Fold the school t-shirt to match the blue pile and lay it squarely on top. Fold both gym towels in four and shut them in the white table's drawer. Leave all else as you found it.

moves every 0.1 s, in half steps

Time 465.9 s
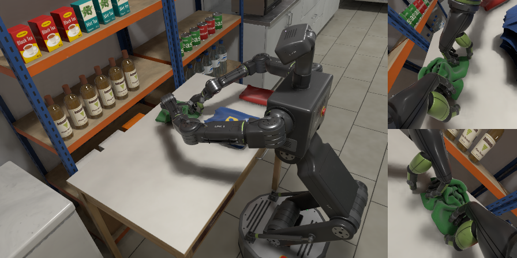C540 R475754592495600503412494548028t515525625i521568626m504568625r488568621l473570609e568696614 L452754571499599488489488401026t515474624i521433625m504433625r487432622l473430609e476695484

R502504499 L500504497
R502504499 L500504497
R502504499 L503504498
R502504499 L503504498
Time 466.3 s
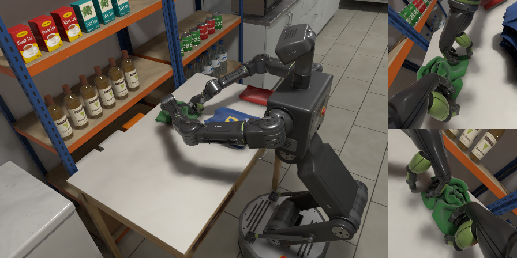C540 R474755592495600503412494548028t515525625i521568626m504568625r488568621l473570609e568696613 L452755571499599488489488401026t515474624i521433625m504433625r487432622l473430609e476696483

R502504499 L502504499
R502504499 L502502499
R502506499 L502504499
hold
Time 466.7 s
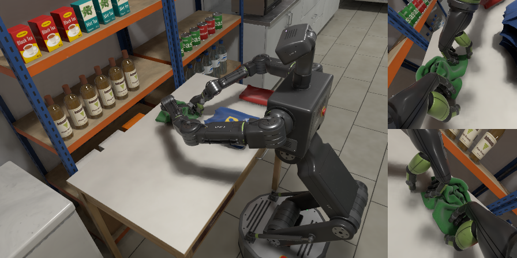C540 R474755592494600503412494548028t515525624i521568626m504568625r488568621l473570609e568697613 L452756571498599489489489401026t515474624i521433625m504433625r487432622l473430609e476697484

L502504499m501500500
Rm499501501
Rt501501500
Li500499501
Lm500499501
hold
Rt501506500i500495500m500495500r500496500l500495500 L502504496
R498506501i500494500 L501504494i501498500
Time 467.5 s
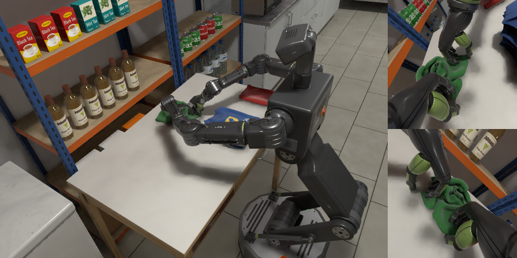C540 R474755592494600503412494548024t515527625i521566626m503566626r488567621l473568610e568697613 L452756571498599489489489401026t515474624i521433626m504433625r487432622l473430609e476697484

R497506502i500494500m501494500r500496500l500495500 L498506491
R497506502t500505500i500494500m500495500r500496500l500494500 L498506487
R498506501t500505500i500494500m500495500r500496500l500494500 L498504484
R498506501t500505500i500494500m500495500r500496500l500494500 L497504482m499499500
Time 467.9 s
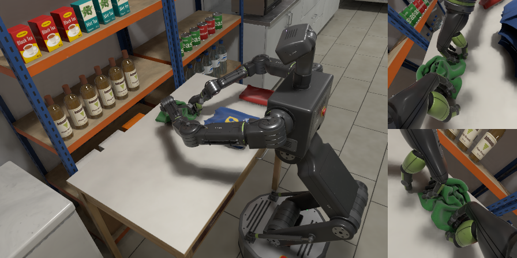C540 R473755593494600503412493548012t515533625i521560626m504559625r488562621l473561610e567697613 L451756569498599489489489401027t515474624i522431625m504432626r487432622l473430609e476697482

R498506501t500505500i500493500m500495500r500496500l500494500 L494506482
R498506501t500505499i500493499m500495500r500496500l500494500 L493504480
R498506501t500505500i500493499m500495500r500496500l500494500 L494504479i499501500
Rt500506500i500492499m500495500r500496500l500494500 L494504479m500501500
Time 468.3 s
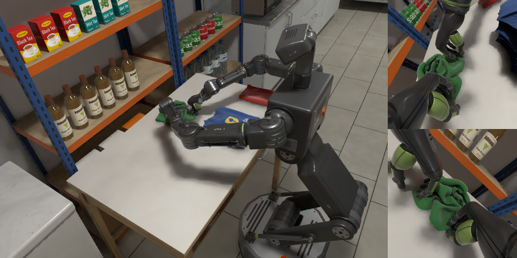C540 R472755594494600503412493548004t515535625i521554626m504554625r488557621l472554610e566697612 L450756566498599489489489401027t515474624i521432625m504432625r487432622l473430609e475697479

Rt500502499i500498499m500495500r500496500l500494500 L493504478
Rm500494500r500496500 L493504478i500501500
R503506500t500506498i500497499m500499499r500493500 L494504479i500501500
Rt501520495i499490497m501496498r500493500 L496504481
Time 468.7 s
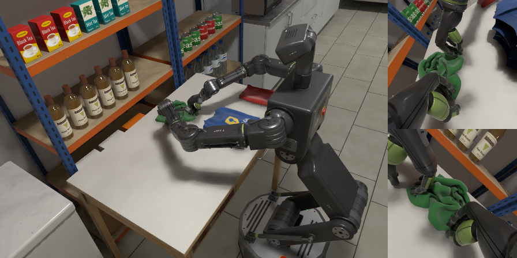C540 R472755594494600503412494548003t515534625i521553626m504552626r488551622l472549610e566697612 L449756562498599489489489401027t515474624i521432625m504432625r487432622l473430609e474697476

R504506499t503532488i498483494m501494496 L496504481i500501500
Rt504540480i498478490m501491495 L496504481m501501500
Rm501490494 L495504484i500501500
Rt505539480 L498504487
